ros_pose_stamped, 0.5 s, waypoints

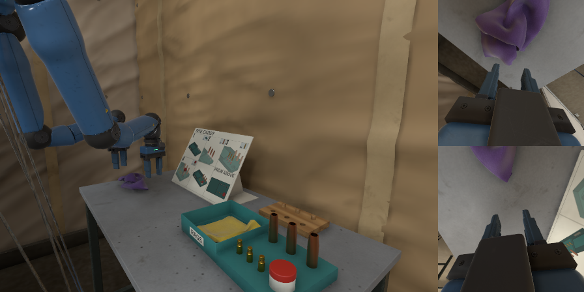R 489 43 95, 0 -1 -100, 100 4 0, 44. L 443 259 102, 0 0 -100, -89 -45 0, 44. Base. Camera -63 -849 399, 72 67 -18, 68 -73 0
right_pose: {position: {x: 0.4887, y: 0.0426, z: 0.0948}, orientation: {x: 0.694, y: 0.720, z: -0.003, w: 0.002}}
right_gripper: {position: 0.0439}
left_pose: {position: {x: 0.4428, y: 0.2592, z: 0.1020}, orientation: {x: -0.852, y: 0.524, z: 0.000, w: 0.001}}
left_gripper: {position: 0.0438}
base: {forward: 0.0000, left: 0.0000, turn_left: 0.000}

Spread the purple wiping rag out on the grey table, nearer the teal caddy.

right_pose: {position: {x: 0.4862, y: 0.1195, z: 0.0915}, orientation: {x: 0.679, y: 0.734, z: 0.000, w: 0.003}}
left_pose: {position: {x: 0.4426, y: 0.2592, z: 0.1020}, orientation: {x: -0.852, y: 0.524, z: 0.000, w: 0.001}}
